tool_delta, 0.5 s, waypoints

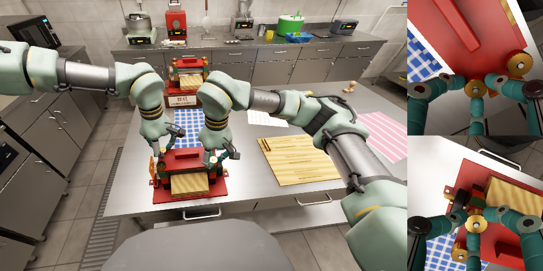R 32 423 318, 0 100 0, -100 0 3, 22, tips 0 -19 146, 19 8 146, -17 7 145. L -140 421 356, 0 100 -1, 5 -1 -100, 28, tips 0 22 146, 17 -13 146, -21 -9 147. Base. Head -7 45. Camera 576, 0 71 71, 100 0 0

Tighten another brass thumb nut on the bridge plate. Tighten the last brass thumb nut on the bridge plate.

R500501500500500500485t500515493i476495488m515492492 L499500500500500366501t500500500i501499500m499500500 B500500500
